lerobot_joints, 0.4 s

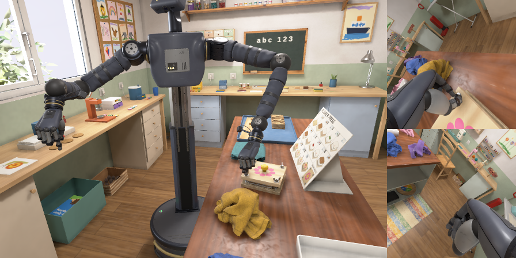R joints 27 57 -17 91 53 -66 11, 578 -445 294, 0 -1 -100, 100 0 0, 0, tips 21 44 80, 17 48 125, 6 43 74, -10 40 66, -22 39 60. L joints 72 55 -128 92 -6 -7 71, 471 281 72, 12 10 -99, -63 78 1, 0, tips 26 -36 124, 16 -58 125, 7 -45 64, -10 -42 58, -21 -41 53. Torso joints 885. Base. Camera 1413 5 629, -94 4 -34, 6 100 -5
{"right_j1.pos": 26.8, "right_j2.pos": 56.6, "right_j3.pos": -17.1, "right_j4.pos": 91.1, "right_j5.pos": 52.8, "right_j6.pos": -66.5, "right_j7.pos": 11.1, "right_grip.pos": 0, "right_thumb_x.pos": 20.8, "right_thumb_y.pos": 44.2, "right_thumb_z.pos": 80.5, "right_index_x.pos": 17.2, "right_index_y.pos": 48.0, "right_index_z.pos": 124.6, "right_middle_x.pos": 6.2, "right_middle_y.pos": 43.4, "right_middle_z.pos": 74.4, "right_ring_x.pos": -10.2, "right_ring_y.pos": 40.2, "right_ring_z.pos": 66.3, "right_little_x.pos": -21.9, "right_little_y.pos": 39.0, "right_little_z.pos": 59.8, "left_j1.pos": 71.9, "left_j2.pos": 54.7, "left_j3.pos": -128.2, "left_j4.pos": 92.1, "left_j5.pos": -6.3, "left_j6.pos": -7.1, "left_j7.pos": 70.7, "left_grip.pos": 0, "left_thumb_x.pos": 25.9, "left_thumb_y.pos": -36.3, "left_thumb_z.pos": 124.2, "left_index_x.pos": 15.9, "left_index_y.pos": -57.9, "left_index_z.pos": 124.9, "left_middle_x.pos": 6.7, "left_middle_y.pos": -44.8, "left_middle_z.pos": 64.4, "left_ring_x.pos": -10.1, "left_ring_y.pos": -42.1, "left_ring_z.pos": 57.7, "left_little_x.pos": -21.3, "left_little_y.pos": -40.7, "left_little_z.pos": 52.6, "t1.pos": 884.7, "forward.pos": 0.0, "left.pos": 0.0, "turn_left.pos": 0.0}

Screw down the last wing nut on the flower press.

{"right_j1.pos": 26.9, "right_j2.pos": 56.5, "right_j3.pos": -17.1, "right_j4.pos": 90.9, "right_j5.pos": 52.9, "right_j6.pos": -66.5, "right_j7.pos": 10.9, "right_grip.pos": 0, "right_thumb_x.pos": 20.7, "right_thumb_y.pos": 44.1, "right_thumb_z.pos": 80.4, "right_index_x.pos": 16.9, "right_index_y.pos": 47.8, "right_index_z.pos": 124.7, "right_middle_x.pos": 6.1, "right_middle_y.pos": 43.8, "right_middle_z.pos": 74.0, "right_ring_x.pos": -10.4, "right_ring_y.pos": 39.6, "right_ring_z.pos": 67.0, "right_little_x.pos": -21.8, "right_little_y.pos": 39.0, "right_little_z.pos": 59.7, "left_j1.pos": 72.3, "left_j2.pos": 54.2, "left_j3.pos": -128.6, "left_j4.pos": 90.2, "left_j5.pos": -8.6, "left_j6.pos": -2.1, "left_j7.pos": 68.1, "left_grip.pos": 0, "left_thumb_x.pos": 15.9, "left_thumb_y.pos": -42.0, "left_thumb_z.pos": 122.8, "left_index_x.pos": 16.6, "left_index_y.pos": -53.4, "left_index_z.pos": 123.2, "left_middle_x.pos": 6.6, "left_middle_y.pos": -44.3, "left_middle_z.pos": 64.9, "left_ring_x.pos": -10.4, "left_ring_y.pos": -42.5, "left_ring_z.pos": 58.0, "left_little_x.pos": -20.9, "left_little_y.pos": -40.8, "left_little_z.pos": 53.2, "t1.pos": 884.7, "forward.pos": 0.0, "left.pos": 0.3, "turn_left.pos": 0.0}
